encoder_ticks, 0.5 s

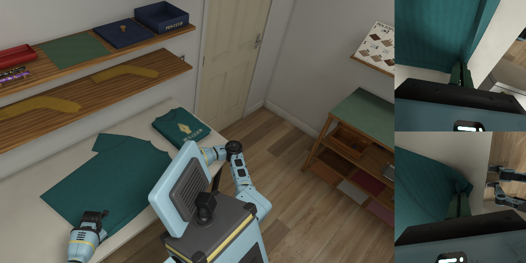R joints 124 44 -97 113 -90 84 -29, 470 -186 14, 0 0 -100, -99 -14 0, 5. L joints 124 57 -97 104 90 -85 -35, 509 309 14, 0 1 -100, -99 -13 0, 4. Torso joints 359. Base. Camera -223 520 1456, 46 -55 -70, -71 -70 8
3460,2546,939,3333,1028,3007,1718,5,3455,2692,942,3234,3076,1077,1651,4,359,0,0,2048

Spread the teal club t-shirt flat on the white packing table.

3472,2553,949,3366,1039,3020,1748,6,3464,2706,950,3248,3087,1063,1640,0,358,0,0,2048
